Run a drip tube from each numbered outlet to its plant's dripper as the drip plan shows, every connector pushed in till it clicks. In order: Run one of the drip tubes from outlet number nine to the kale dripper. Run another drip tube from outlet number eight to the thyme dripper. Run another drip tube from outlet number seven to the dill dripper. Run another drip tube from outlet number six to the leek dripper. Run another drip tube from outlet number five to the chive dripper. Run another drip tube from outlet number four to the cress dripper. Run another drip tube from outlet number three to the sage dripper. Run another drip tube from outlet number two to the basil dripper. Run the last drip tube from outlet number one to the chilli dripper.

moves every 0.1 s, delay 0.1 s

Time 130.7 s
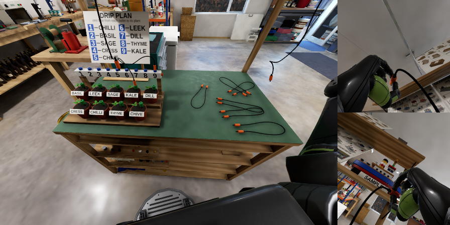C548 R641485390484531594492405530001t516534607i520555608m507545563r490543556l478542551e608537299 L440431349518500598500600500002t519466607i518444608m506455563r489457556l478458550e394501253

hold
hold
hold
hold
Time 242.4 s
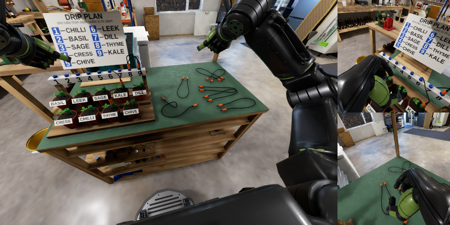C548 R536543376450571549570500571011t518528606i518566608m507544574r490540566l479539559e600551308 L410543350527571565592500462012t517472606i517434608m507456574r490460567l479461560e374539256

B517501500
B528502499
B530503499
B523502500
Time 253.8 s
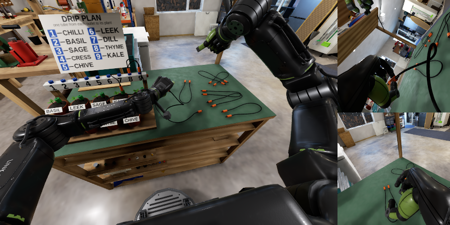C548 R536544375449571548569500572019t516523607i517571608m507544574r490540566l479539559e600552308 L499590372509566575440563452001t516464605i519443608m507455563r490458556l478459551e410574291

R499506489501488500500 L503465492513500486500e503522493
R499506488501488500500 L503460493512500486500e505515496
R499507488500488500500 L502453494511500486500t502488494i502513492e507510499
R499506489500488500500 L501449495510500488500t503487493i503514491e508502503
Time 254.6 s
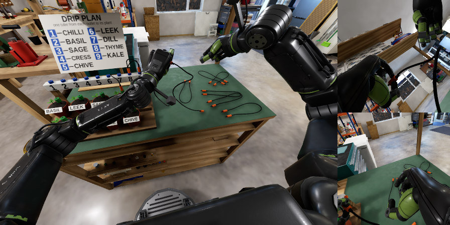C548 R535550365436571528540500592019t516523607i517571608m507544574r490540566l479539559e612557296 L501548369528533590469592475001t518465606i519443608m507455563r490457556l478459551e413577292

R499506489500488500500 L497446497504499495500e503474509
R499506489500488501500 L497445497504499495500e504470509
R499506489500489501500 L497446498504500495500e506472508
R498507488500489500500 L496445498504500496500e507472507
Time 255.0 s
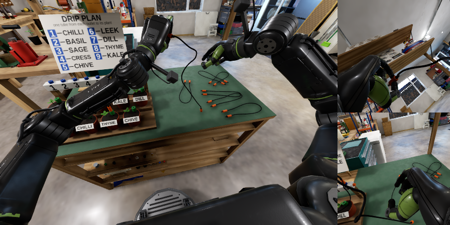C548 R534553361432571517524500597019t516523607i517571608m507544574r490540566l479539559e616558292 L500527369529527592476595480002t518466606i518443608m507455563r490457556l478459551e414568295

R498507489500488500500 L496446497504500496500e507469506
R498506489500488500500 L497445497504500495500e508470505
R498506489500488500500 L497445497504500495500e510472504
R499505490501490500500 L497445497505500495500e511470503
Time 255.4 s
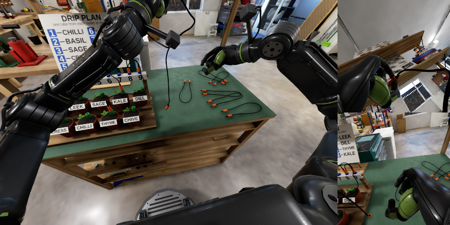C548 R533557356429571505507500600019t516523607i517571608m507544574r490540566l479539559e619559287 L499503368531520593482597485002t518466606i518443608m507455563r490457556l478459551e417554297

L497446497505499495500
R499500497500498500500 L497446496504499495500
L496445496504500495500
L496446497504500496500t501493497i502508495e514468497
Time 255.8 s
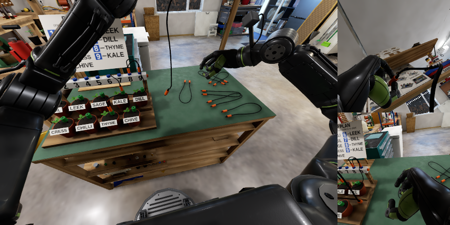C548 R533559354429571498497500600019t516523607i517571608m507544574r490540566l479539559e620559285 L499476368531511594490599492002t518466606i518443608m507455563r490457556l478459551e423539298

L497445497504500496500i501507496e516466495
R499498499 L497444497504500495500t501492497i502508495e519467494
L497445497504500495500t501490496i502510494e522468493
L497453497504499496500t501489495i502511493e520473493
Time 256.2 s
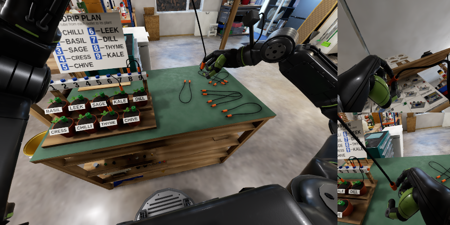C548 R533559354429571498497500600019t516523607i517571608m507544574r490540566l479539559e620559285 L498454367532505595496600497002t518466606i518443608m507455563r490457556l478459551e429527296

L498473497503499497500t501487494i502513492
Lt501487493i503513491
Lt501488494i502512492
Lt501494497i500508495
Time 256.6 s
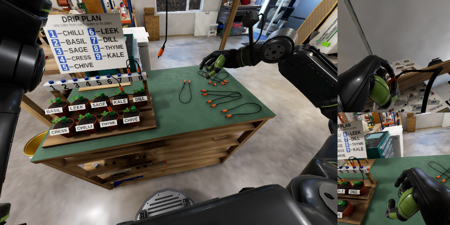C548 R533559354429571498497500600019t516523607i517571608m507544574r490540566l479539559e620559286 L497442367531500595500600500001t518465606i520443608m507455563r490457556l478459551e434520294

Lt501495498i499507495
L499499497
R499498498 L499499496i500507496
R498498498
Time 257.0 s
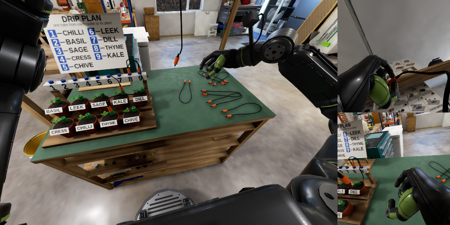C548 R533559354429571498497500600019t516523607i517571608m507544574r490540566l479539559e620559285 L497442367531500595500600500002t517466606i519443607m507455563r490457556l478459551e434520294

hold
hold
L499498498
hold
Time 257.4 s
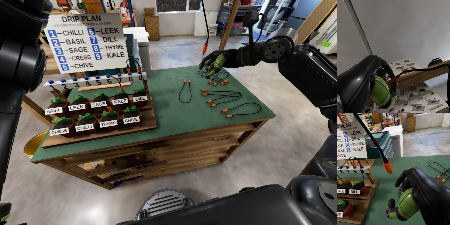C548 R533559354429571498497500600019t516523607i517571608m507544574r490540566l479539559e620559286 L497442367531500595500600500002t517466606i518443607m507455563r490457556l478459551e434520294

hold
hold
hold
hold
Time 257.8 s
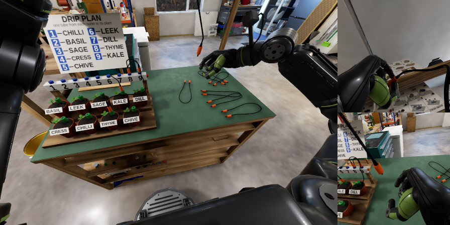C548 R533559354429571498497500600019t516523607i517571608m507544574r490540566l479539559e620559286 L497442367531500595500600500002t517466606i518443607m507455563r490457556l478459551e434520294

hold
hold
hold
hold
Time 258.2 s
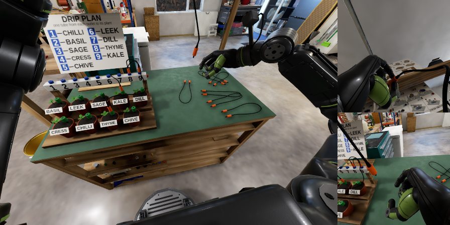C548 R533559354429571498497500600019t516523607i517571608m507544574r490540566l479539559e620559286 L497442367531500595500600500002t517466606i518443607m507455563r490457556l478459551e434520294

hold
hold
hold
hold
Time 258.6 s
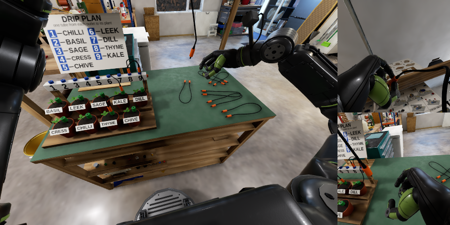C548 R533559354429571498497500600019t516523607i517571608m507544574r490540566l479539559e620559286 L497442367531500595500600500002t517466606i518443607m507455563r490457556l478459551e434520294

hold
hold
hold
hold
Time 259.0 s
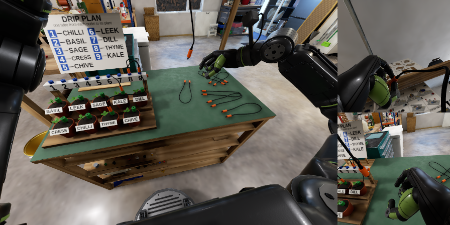C548 R533559354429571498497500600019t516523607i517571608m507544574r490540566l479539559e620559286 L497442367531500595500600500002t517466606i518443607m507455563r490457556l478459551e434520294

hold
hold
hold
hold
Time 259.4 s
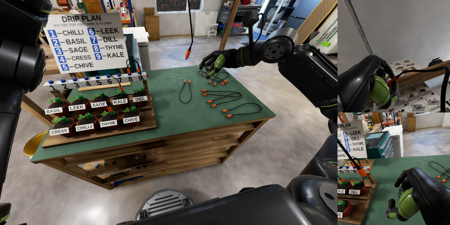C548 R533559354429571498497500600019t516523607i517571608m507544574r490540566l479539559e620559286 L497442367531500595500600500002t517466606i518443607m507455563r490457556l478459551e434520294

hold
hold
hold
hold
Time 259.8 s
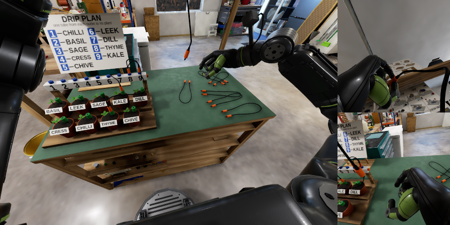C548 R533559354429571498497500600019t516523607i517571608m507544574r490540566l479539559e620559286 L497442367531500595500600500002t517466606i518443607m507455563r490457556l478459551e434520294

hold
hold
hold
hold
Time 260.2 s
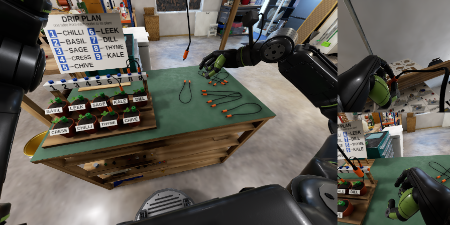C548 R533559354429571498497500600019t516523607i517571608m507544574r490540566l479539559e620559286 L497442367531500595500600500002t517466606i518443607m507455563r490457556l478459551e434520294

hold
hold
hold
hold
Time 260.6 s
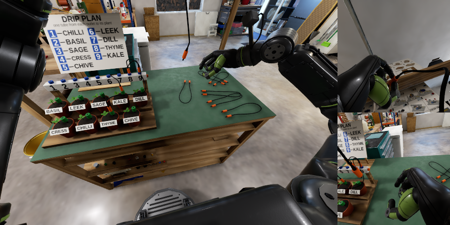C548 R533559354429571498497500600019t516523607i517571608m507544574r490540566l479539559e620559286 L497442367531500595500600500002t517466606i518443607m507455563r490457556l478459551e434520294

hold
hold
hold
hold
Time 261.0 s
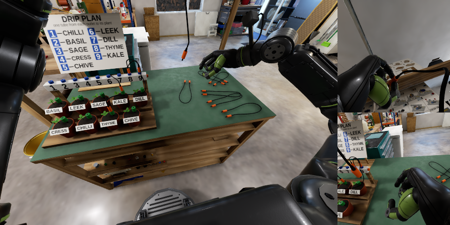C548 R533559354429571498497500600019t516523607i517571608m507544574r490540566l479539559e620559286 L497442367531500595500600500002t517466606i518443607m507455563r490457556l478459551e434520294

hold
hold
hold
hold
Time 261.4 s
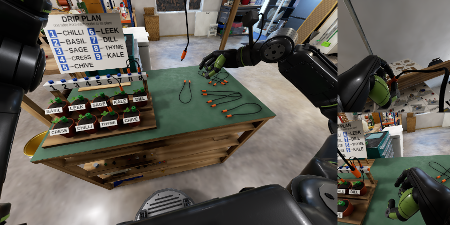C548 R533559354429571498497500600019t516523607i517571608m507544574r490540566l479539559e620559286 L497442367531500595500600500002t517466606i518443607m507455563r490457556l478459551e434520294

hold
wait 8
R498497498
R491490498503500504500
R482482498507499509500
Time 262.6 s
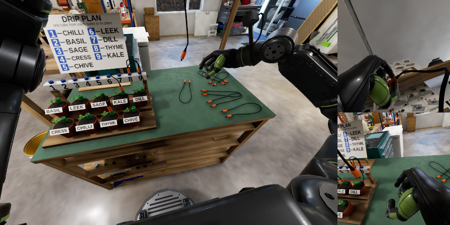C548 R533559354429571498497500600019t516523607i517571608m507544574r490540566l479539559e619559286 L497442367531500595500600500002t517466606i518443607m507455563r490457556l478459551e434520294

R479479497509499510500
R478479497509499510500
R478479498508499510500
R480480498508499510500
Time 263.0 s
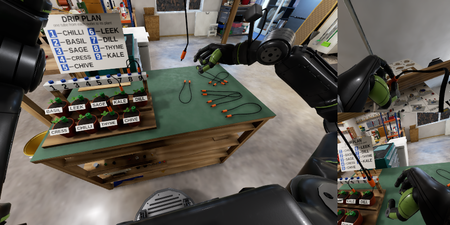C548 R523549354419559505497486599019t516523607i517571608m507544574r490540566l479539559e617561289 L497442367531500595500600500002t517466606i518443607m507455563r490457556l478459551e434520294

R488487498
R496495498502500502500 L499499498
hold
hold
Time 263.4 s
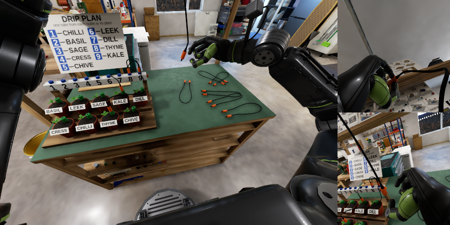C548 R519545354415552508497480598019t516523607i517571608m507544574r490540566l479539559e617562290 L497442367531500595500600500002t517466606i518443607m507455563r490457556l478459551e434520294

R490497498500500503500
R482496497500499506500
R482496497
R487495497
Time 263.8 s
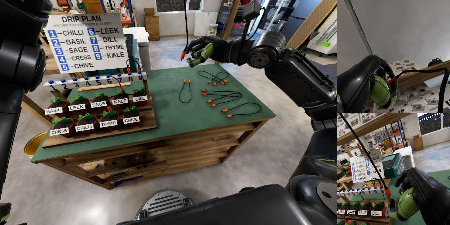C548 R515544353413548508497480598019t516523607i517571608m507544574r490540566l479539559e615563292 L497442367531500595500600500002t517466606i518443607m507455563r490457556l478459551e434520294

R493496498
hold
hold
hold
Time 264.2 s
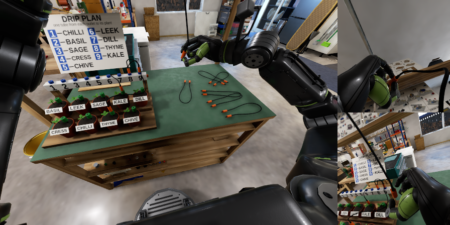C548 R512543353412548508497480598019t516523607i517571608m507544574r490540566l479539559e613564294 L497442367531500595500600500002t517466606i518443607m507455563r490457556l478459551e434520294

hold
R499498498t501505500i501495500
R499498497
Ri501495500
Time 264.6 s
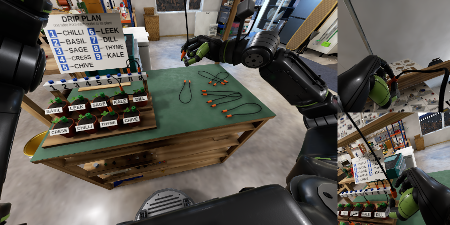C548 R512543353412548508497480598015t517525607i517568608m507544574r490540566l479539559e613564294 L497442367531500595500600500002t517466606i518443607m507455563r490457556l478459551e434520294

R499499498t500502500i500495500
Ri500495500
Rt500502500i500495500
Rt500503500i500495500
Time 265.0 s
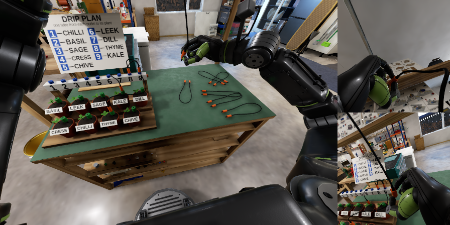C548 R512543353412548508497479598009t517529607i518562608m507544574r490540566l479539559e613564294 L497442367531500595500600500002t517466606i518443607m507455563r490457556l478459551e434520294

Rt500504500i500495500
Rt500504500i500495500
Rt501504500i501495500
Rt501501498i501498498
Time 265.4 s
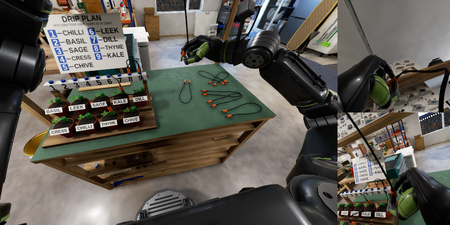C548 R512543353412548508497480598003t517532607i518557609m507544574r490540566l479539559e613564294 L497442367531500595500600500002t517466606i518443607m507455563r490457556l478459551e434520294

Rt501504497i501496497m500500497r500500498l500500498
Rt500507495i501493495r500500497l501500497
Rt500507497m500500497
Rt500507497i501491496m500500497r500500497l501501497
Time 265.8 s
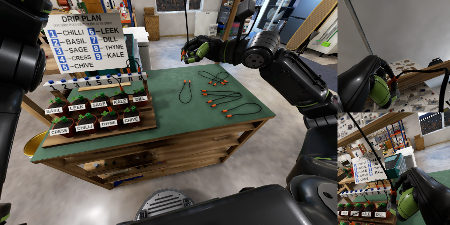C548 R512543353412548508497480598002t518533606i518557608m507544571r490540563l479539557e613564294 L497442367531500595500600500002t517466606i518443607m507455563r490457556l478459551e434520294

Ri502491496m500500497r500500497
Rm500500497r500500497l500500498
R495496501m500500497r500500497l500500498 L495506498498500498500t501495498i501506496
R487490508499502499500e487496516 L484524500494499493500i501505497
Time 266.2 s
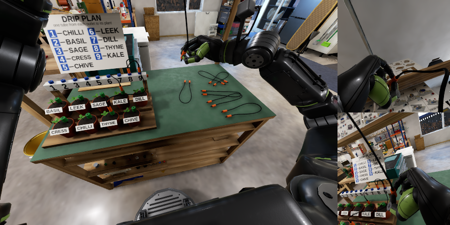C548 R512543353412548508497480598001t518533607i519556608m507544568r490540560l479540554e613564294 L497443367531500595500600500002t517466606i518443607m507455563r490457556l478459551e434520294

R479486515499504498500m500500497r500501497l500501498 L474538503491497488500t501496499
R475484518499505498500 L470544504490497486500t501495498
R475484518498505498500m500500497 L472544503490497485500t501494498i501506497e485535506
R478483517498505499500m500501498r499501499l500501499 L473544502490497486500i501506496
